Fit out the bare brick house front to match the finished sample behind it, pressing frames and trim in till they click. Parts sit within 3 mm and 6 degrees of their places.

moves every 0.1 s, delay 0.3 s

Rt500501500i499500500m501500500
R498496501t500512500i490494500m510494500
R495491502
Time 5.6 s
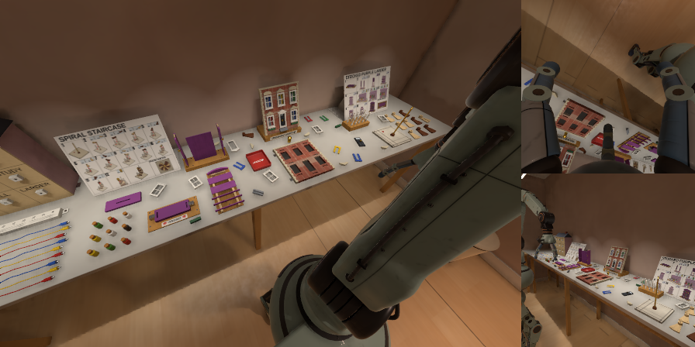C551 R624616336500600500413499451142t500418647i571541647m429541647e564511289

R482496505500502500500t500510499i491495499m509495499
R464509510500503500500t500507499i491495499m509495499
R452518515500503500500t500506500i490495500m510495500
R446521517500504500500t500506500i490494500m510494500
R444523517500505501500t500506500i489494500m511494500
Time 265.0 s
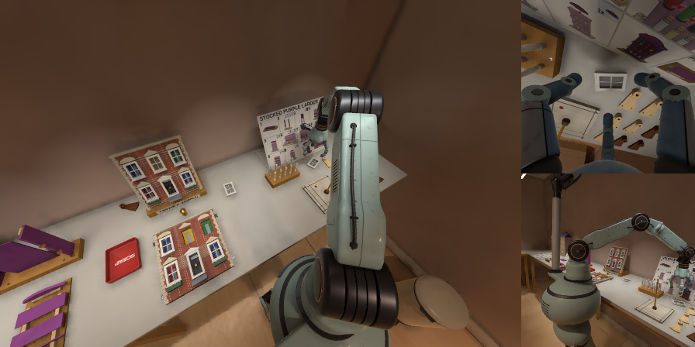C551 R574664424499600499593501538085t500449647i544525647m456525647e558558348

R499503500
hold
hold
R500507499
R499514498
R499519498
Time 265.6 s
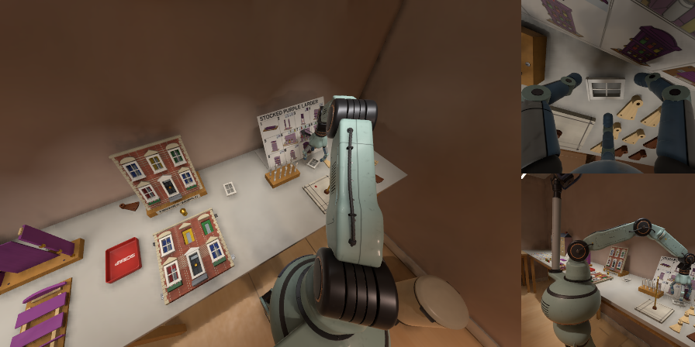C551 R575671425500600500593500537085t500449647i544525647m456525647e560565351

R499521498
R500516499
R500510500
R500504500
R500501500
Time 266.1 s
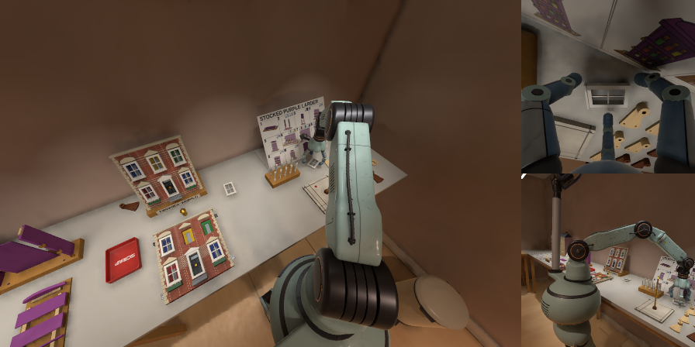C551 R575679424500600500593500537085t500449647i544525647m456525647e560569352

hold
hold
Rt500519500i484491500m506496500
hold
hold
hold
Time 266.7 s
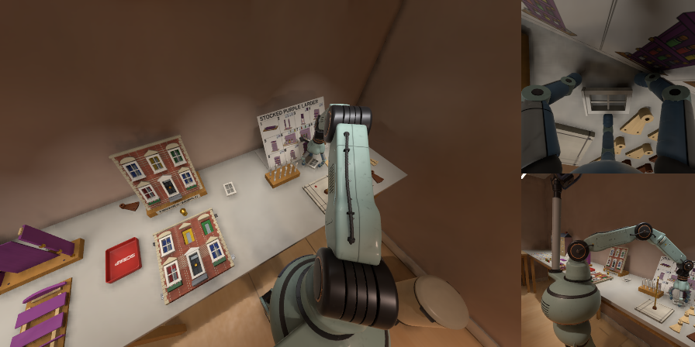C551 R575682424500600500593500537085t500450647i544525647m456525647e560571353

Rt500502500i496498499m503499500
Rt500503500i495498499m505498500
Ri494497498m507498500
Rt500503499i493498498m508497499
Rt500503499m509496499
Ri494500498m509495498
hold
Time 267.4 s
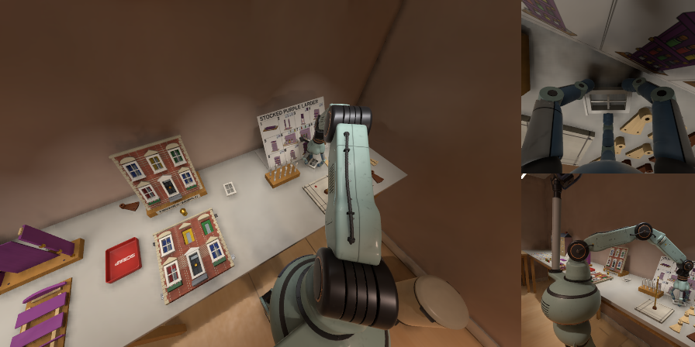C551 R575682424500600500593500537056t500468647i528515646m462523647e560571353

hold
R500492500
R499482500
R497467498
R492455495499498499500
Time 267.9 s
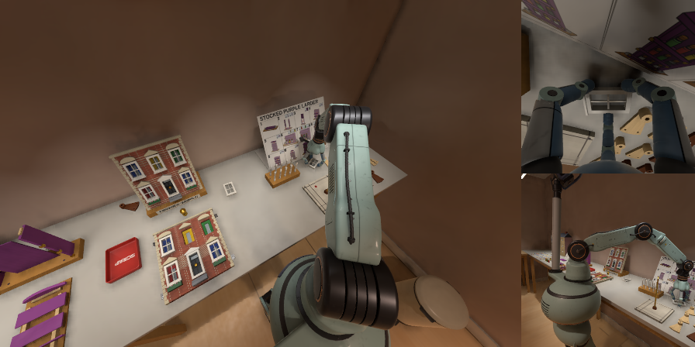C551 R575681424500600500593500537055t500469647i527515646m462522647e560571353

R482450490499496500500
R471452486500494500500
R461461480499491500500
R453470475499489500500
R448481473499489500500
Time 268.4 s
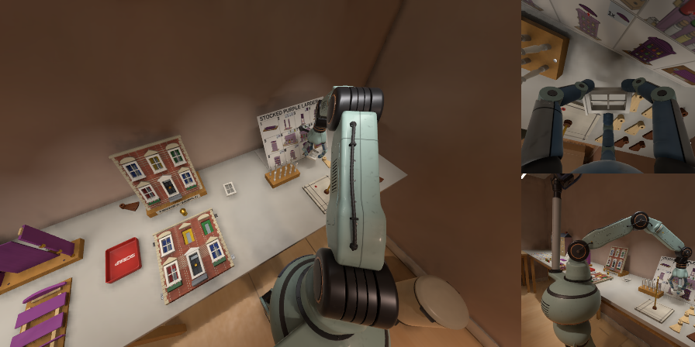C551 R569660421500600500591500541055t500469647i527515646m462522647e557556347

R447489472499488500500
R447495472499488500500
R446499471500488501500
R446502470500488501500
R448503469499488500500
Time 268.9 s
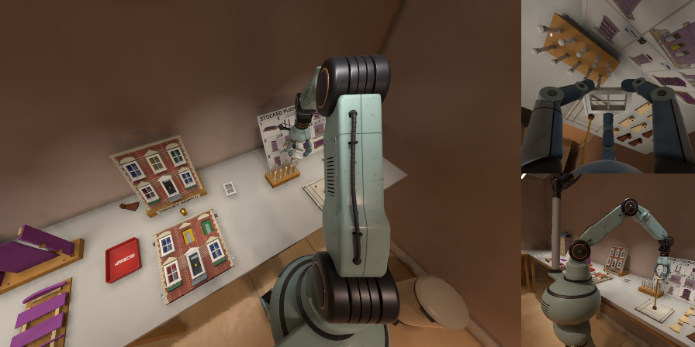C551 R542648407501600500581499559055t500469647i527515646m462522647e543537335

R448504467499488500500
R449505466500488501500
R450507464500488501500
R452508464499488500500
R452510463499488500500
